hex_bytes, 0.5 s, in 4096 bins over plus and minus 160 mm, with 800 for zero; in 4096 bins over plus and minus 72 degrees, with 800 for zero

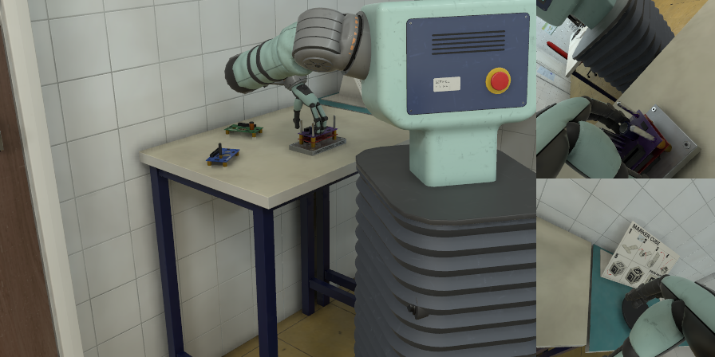R 388 220 1711, 0 100 0, -14 0 99, 81, tips 13 -10 103, 18 89 104, 3 90 105. L 90 507 1700, 1 100 0, -71 1 70, 66, tips 13 0 105, 20 -79 106, 5 -78 105. Base. Camera 563, -1 36 93, 100 3 0

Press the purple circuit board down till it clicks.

80180A8048008008000008008008008008008008008008008038285A87FD80778726C7FF80D8008047F18018047E47FC800800800
